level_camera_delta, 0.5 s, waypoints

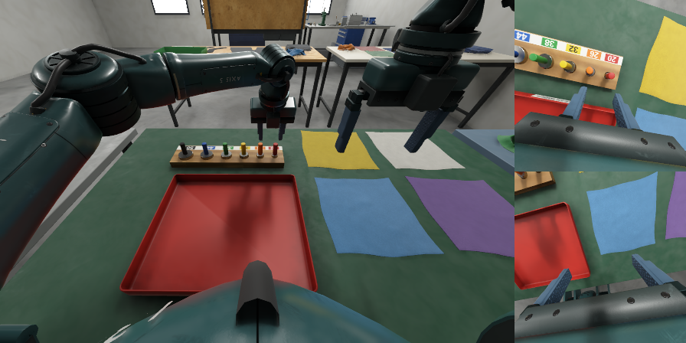R 201 172 253, 0 100 0, 100 0 0, 110. L 40 291 471, 1 95 30, 100 -1 -1, 48. Base. Head 0 43. Camera 431, 0 68 73, 100 0 0

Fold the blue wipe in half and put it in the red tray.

R500500500 L490488480494488501500 B500500500
